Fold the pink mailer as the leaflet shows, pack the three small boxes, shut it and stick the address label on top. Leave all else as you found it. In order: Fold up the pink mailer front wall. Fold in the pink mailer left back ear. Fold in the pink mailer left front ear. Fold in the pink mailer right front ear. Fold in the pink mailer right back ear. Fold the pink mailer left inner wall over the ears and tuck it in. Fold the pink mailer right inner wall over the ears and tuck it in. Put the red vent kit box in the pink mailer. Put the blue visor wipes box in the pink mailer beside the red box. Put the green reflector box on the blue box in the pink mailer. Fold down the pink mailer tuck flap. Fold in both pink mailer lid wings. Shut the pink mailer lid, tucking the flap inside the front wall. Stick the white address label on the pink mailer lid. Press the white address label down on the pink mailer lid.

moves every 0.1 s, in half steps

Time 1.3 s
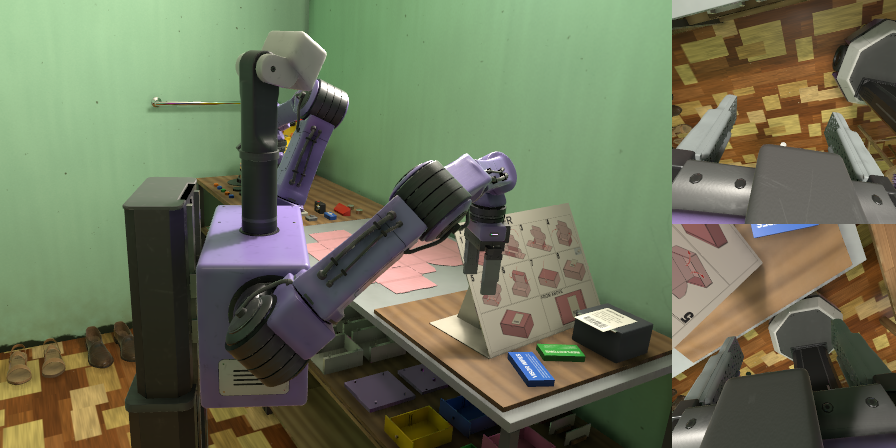C517 R573610516500600500510500400094e532549443 L459602640500600500510500401094e492530565

hold
R500496500 L500496500
R500488500e500488500 L500488500e500488500
R500474500e500474500 L500474500e500474500
R500460500e500458500 L500460498e500458500
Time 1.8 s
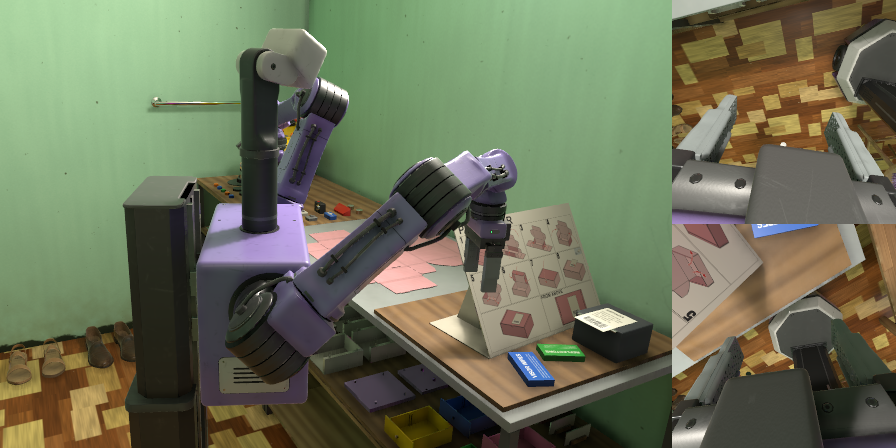C517 R573608516500600500510500400094e532547443 L459600640500600500510500401094e492528565

R500448498e500450500 L500448498e500450498
R500438498e498446500 L500436498e498446496
R500440500e498446500 L500440500e498448498
R500442500e498448500 L500442500e498448498
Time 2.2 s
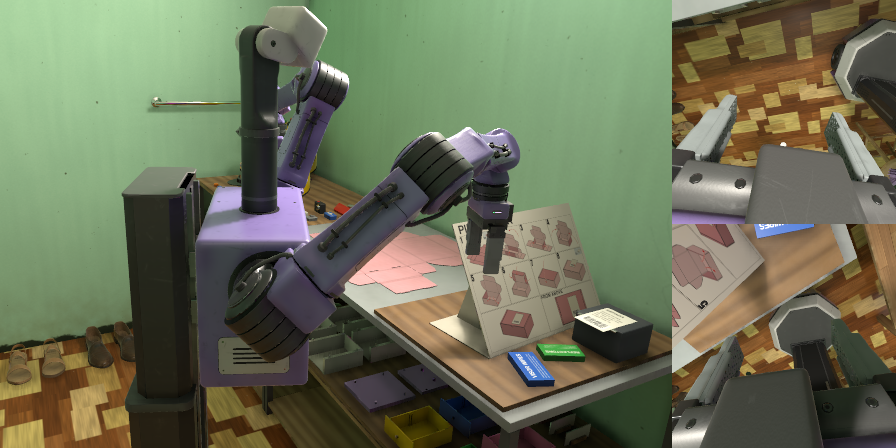C517 R573598516500600500510500400094e532538444 L459590640500600500510500401094e492519565

R498450500e500450500 L500450500e500450502
R500450500e500450500 L500450500e500450500
R500450500e500450500 L500450500e500450500
R500448500e500450500 L500448500e500450500
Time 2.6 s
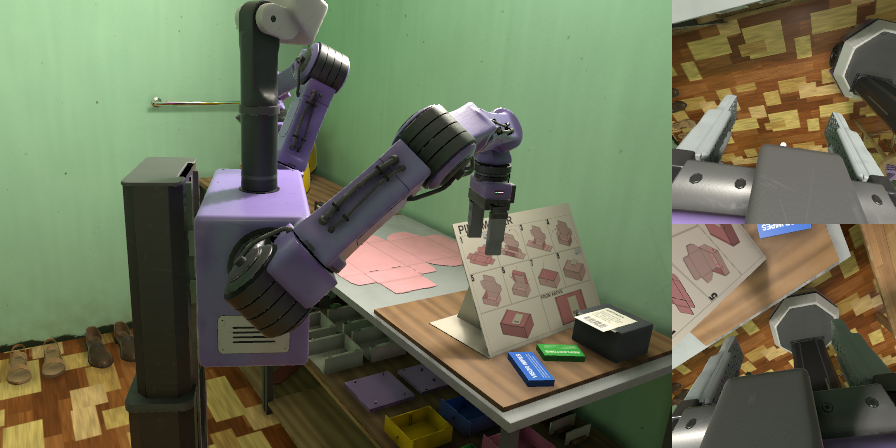C517 R573588516500600500510500400094e531529444 L459581640500600500510500401094e492510565

R500452500e500450500 L500452500e500450502
R500450500e500450500 L500450500e500450500
R500450498e500450500 L500450500e500450500
R500452498e500450498 L500450500e500450500
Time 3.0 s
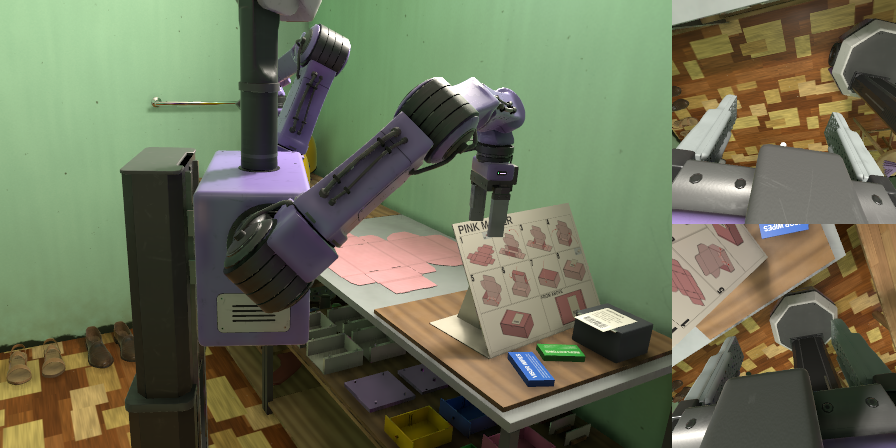C517 R573579516500600500510500400094e531520444 L459572640500600500510500401094e492501565

R500452498e500450498 L500452500e500450502
R500450500e500450500 L500450498e500450500
R500450500e500450500 L500450500e500450500
R500456500e502452500 L500456500e502450502
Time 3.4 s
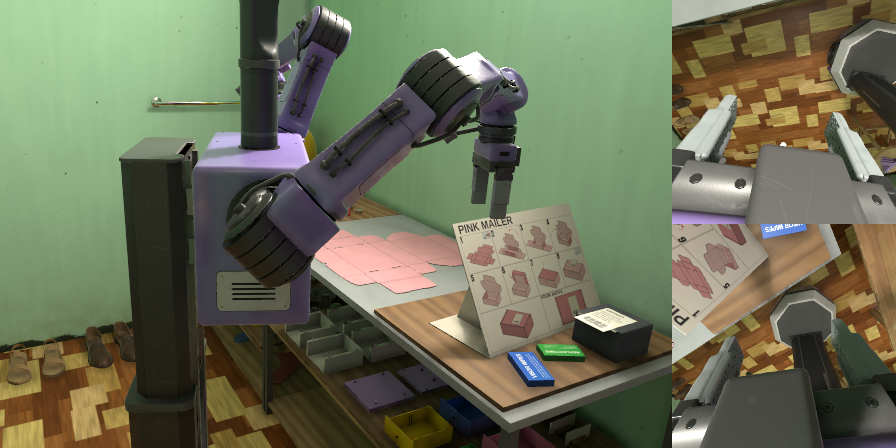C517 R573571516500600500510500400094e531511444 L459563640500600500510500401094e492492565

R500466500e504456500 L498466500e502454504
R500480500
L500492498
hold
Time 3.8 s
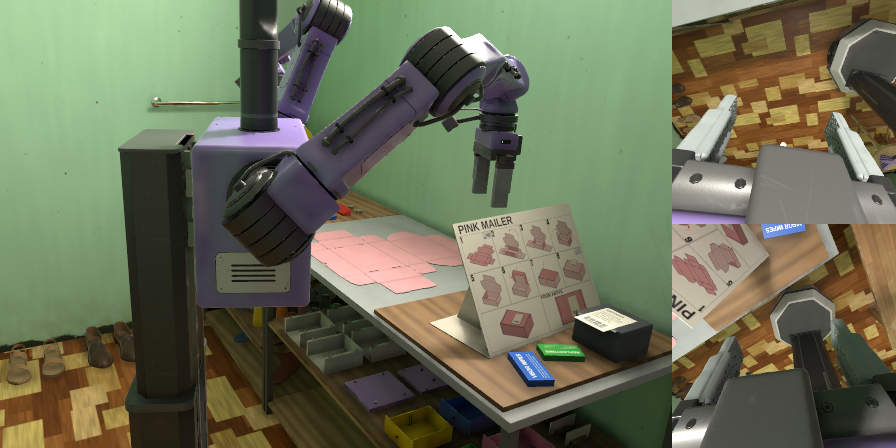C517 R573566516500600500510500400094e532506443 L458559640500600500510500401094e492486566

hold
hold
hold
B500500499
B500500495
